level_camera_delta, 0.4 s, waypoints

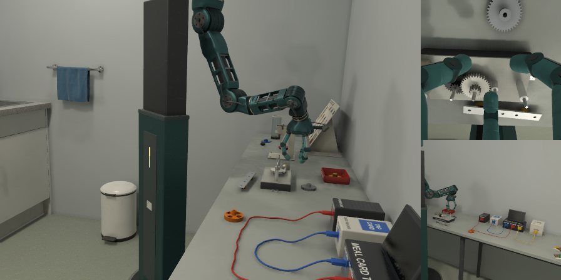R 344 338 1355, -1 100 1, -65 0 -76, 49, tips 0 -33 153, 28 16 152, -28 16 152. Base. Camera 453, 1 21 98, 100 -4 0

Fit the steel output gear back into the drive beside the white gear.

R545558472499502499501t500500500i500500500m500500500 B500500500
